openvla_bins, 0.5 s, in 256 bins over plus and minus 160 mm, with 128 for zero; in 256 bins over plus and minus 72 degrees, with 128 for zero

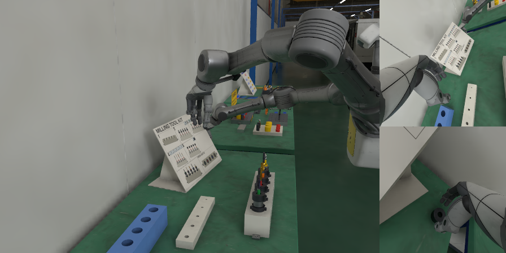R 71 112 1889, 3 97 25, -98 -2 18, 56, tips 13 15 134, 25 87 136, 6 87 135, -11 43 71. L 40 -13 1130, 2 97 25, 43 21 -88, 45, tips 14 -20 134, 26 -81 136, 7 -81 135, -11 -43 71. Base. Camera 627, -2 -97 -25

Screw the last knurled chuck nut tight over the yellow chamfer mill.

129 130 130 128 128 128 137 128 128 128 128 128 128 128 128 128 128 128 128 128 128 128 128 128 128 111 128 128 128 128 128 128 128 128 128 128 128 128 128 128 128
